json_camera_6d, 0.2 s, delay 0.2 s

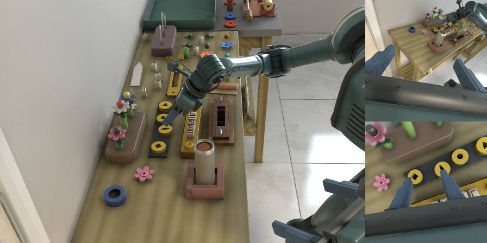R -37 -18 1201, -53 56 64, 27 -60 75, 53. L 188 129 629, -55 -9 83, 77 -45 46, 110. Base. Camera 839, -6 -78 -62
{"right": {"position": [-0.037, -0.018, 1.201], "rotation": [-0.801, -0.576, -0.164, 0.275, -0.596, 0.754], "gripper": 0.053}, "left": {"position": [0.188, 0.129, 0.629], "rotation": [-0.326, -0.890, -0.318, 0.769, -0.446, 0.459], "gripper": 0.110}, "base": [0.000, 0.000, 0.000]}

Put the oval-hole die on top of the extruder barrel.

{"right": {"position": [-0.055, -0.015, 1.263], "rotation": [-0.742, -0.671, -0.016, 0.497, -0.565, 0.659], "gripper": 0.053}, "left": {"position": [0.188, 0.129, 0.629], "rotation": [-0.326, -0.890, -0.318, 0.769, -0.445, 0.458], "gripper": 0.110}, "base": [0.000, 0.000, 0.000]}
